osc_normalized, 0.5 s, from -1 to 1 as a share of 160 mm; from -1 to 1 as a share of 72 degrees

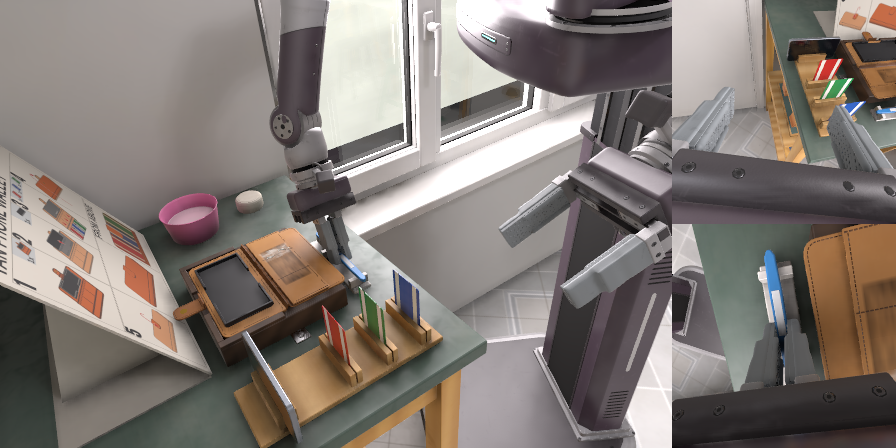R 385 94 26, -18 37 -91, 89 45 0, 10. L 177 357 194, 85 20 -49, 20 -98 -6, 94. Base. Camera 359 706 499, 3 -83 -56, -99 4 -12

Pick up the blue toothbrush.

[0.248, -0.100, 0.290, 0.017, -0.036, -0.153, 1.00, 0.000, 0.000, 0.000, 0.000, 0.000, 0.000, -1.00, 0.000, 0.000, 0.000]
